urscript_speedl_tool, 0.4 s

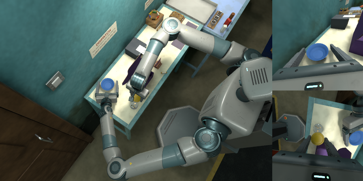R 26 1141 379, 0 100 0, -84 0 54, 61. L -172 1206 499, -4 43 90, 100 0 5, 113. Base. Camera 2083, 2 94 35, 100 -2 0

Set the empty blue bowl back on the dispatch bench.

speedl(in_tool([0.041, -0.003, 0.019, 0.00, 0.00, 0.00]), a=5) # right
rq_move(163) # right
speedl(in_tool([0.021, -0.006, -0.035, -0.09, -0.09, 0.07]), a=5) # left
rq_move(29) # left
set_base([0.000, 0.000, 0.000])
